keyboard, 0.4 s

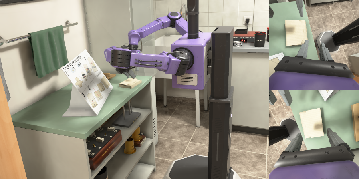R -63 523 1802, -16 95 -26, -85 0 53, 86. L -63 526 1654, 45 79 42, 68 1 -74, 40. Base. Camera 626, -3 35 94, 100 8 0

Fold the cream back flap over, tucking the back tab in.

R> z8 L> a1 z54
